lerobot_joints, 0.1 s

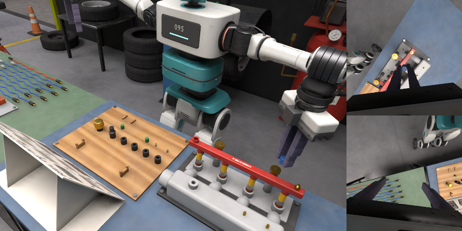R joints 165 74 -136 97 -69 115 -145, 349 -460 308, 0 0 -100, 26 97 1, 128. L joints 92 84 -70 84 88 -112 -38, 377 570 207, 0 -1 -100, 60 80 -1, 19. Torso joints 390. Base. Camera 897 636 651, -61 -53 -60, -67 74 4
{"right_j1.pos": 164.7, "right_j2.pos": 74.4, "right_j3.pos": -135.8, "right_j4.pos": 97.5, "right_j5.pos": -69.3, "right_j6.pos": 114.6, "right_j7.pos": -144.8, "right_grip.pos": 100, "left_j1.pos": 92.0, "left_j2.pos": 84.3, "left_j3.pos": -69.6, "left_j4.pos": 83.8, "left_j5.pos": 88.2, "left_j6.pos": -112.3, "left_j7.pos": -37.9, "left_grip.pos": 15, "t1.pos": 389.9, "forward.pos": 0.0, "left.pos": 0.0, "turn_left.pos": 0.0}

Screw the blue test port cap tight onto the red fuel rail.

{"right_j1.pos": 164.6, "right_j2.pos": 74.3, "right_j3.pos": -135.8, "right_j4.pos": 97.4, "right_j5.pos": -69.4, "right_j6.pos": 114.6, "right_j7.pos": -144.8, "right_grip.pos": 100, "left_j1.pos": 92.0, "left_j2.pos": 83.8, "left_j3.pos": -68.7, "left_j4.pos": 75.6, "left_j5.pos": 84.2, "left_j6.pos": -112.7, "left_j7.pos": -40.3, "left_grip.pos": 0, "t1.pos": 389.8, "forward.pos": 0.0, "left.pos": 0.0, "turn_left.pos": 0.0}
